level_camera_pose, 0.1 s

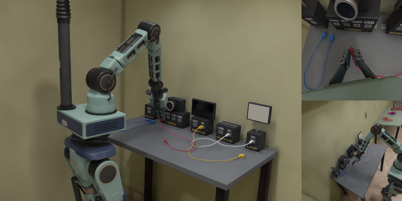R 89 595 1968, 17 86 49, 94 0 -34, 12. Base. Camera 687, 1 24 97, 100 -3 0
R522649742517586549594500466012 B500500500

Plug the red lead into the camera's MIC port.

R520650749530580551586500449000
